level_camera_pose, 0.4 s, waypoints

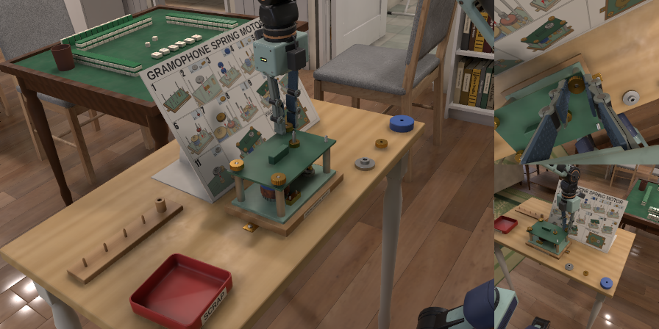R 36 488 942, 1 100 1, 74 -1 67, 25. Camera 611, -5 53 85, 100 10 0
R509622486501600501574499567025

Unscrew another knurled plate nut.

R509622486501600500487500599016
